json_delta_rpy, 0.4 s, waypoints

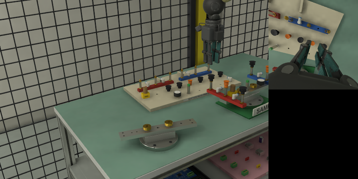R 764 -326 111, 1 0 -100, -51 -86 -1, 25. Base. Camera 299 936 570, 53 -75 -41, -83 -55 -7

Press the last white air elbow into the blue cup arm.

{"arm": {"position": {"x": -73.6, "y": -17.0, "z": -28.7}, "rotation": {"roll": 0.0, "pitch": 0.5, "yaw": 0.0}}}
